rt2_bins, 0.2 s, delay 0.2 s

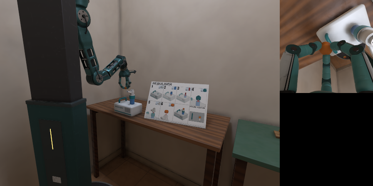R 471 -144 210, 11 -5 -99, -99 -5 -11, 23, tips 0 -21 151, 16 9 151, -17 10 152. Base. Camera -652 -505 392, 96 20 -20, 21 -98 1

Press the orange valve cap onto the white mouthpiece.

0 106 107 132 126 124 117 220 128 128 128 128 128 128 129 127 128 128 128 128
